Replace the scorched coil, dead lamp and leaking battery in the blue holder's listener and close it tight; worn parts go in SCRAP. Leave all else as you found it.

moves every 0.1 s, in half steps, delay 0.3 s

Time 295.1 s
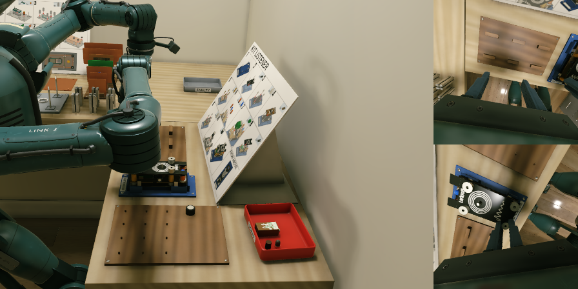C528 R463637482500600501417500444014e474585407 L460621533500600500508500400068e408578586

R498500498498622500500e496480504
R498500498498622502500
R498500498500620502500
R498500498500620502500
R498500498500622502500
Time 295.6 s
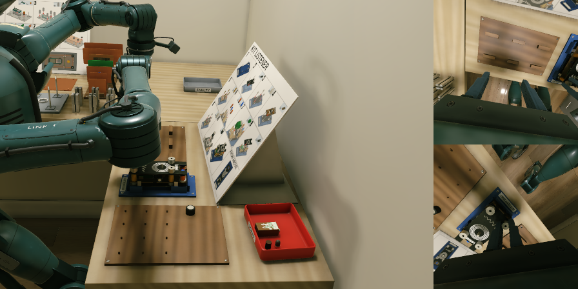C528 R463637482501600501414500550014e473582407 L460621533500600500508500400068e408578586

R496500498500622502500
R496500500500622502500
R496500500498622502500
R496500500500616502500
R496500500500596502500
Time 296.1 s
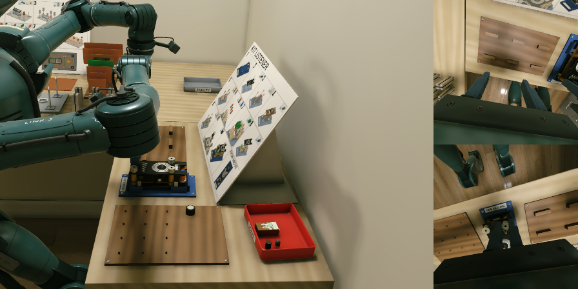C528 R463637482501600500496500600014e473578407 L460621533500600500508500400068e408578586

R498500500500562502510
R498500500500488500507
R498500500500420500500
R500500500500386500500
R500500500500380500500
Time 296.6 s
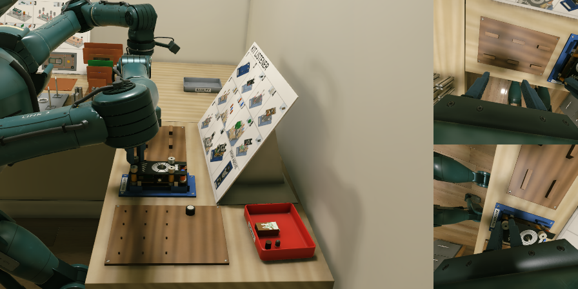C528 R463638481500600500583500556019e472575408 L460621533500600500508500400068e408578586

R500500500500378500500
R500500502500378500500
R502500500500378500500
R500500500500378498500
R500500500500378498500
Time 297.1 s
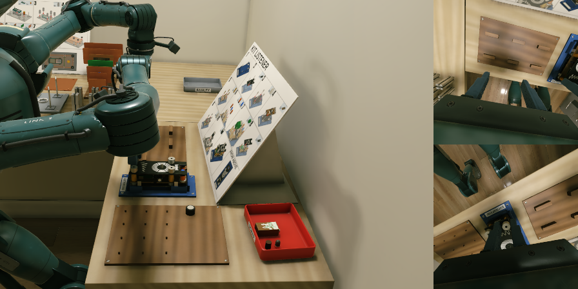C528 R463637481500600500516500599021e473578407 L460621533500600500508500400068e408578586

R500500500500380500500
R500500500500378500500
R500500500500378500500
R500500500500378500500
R500500500500378500500
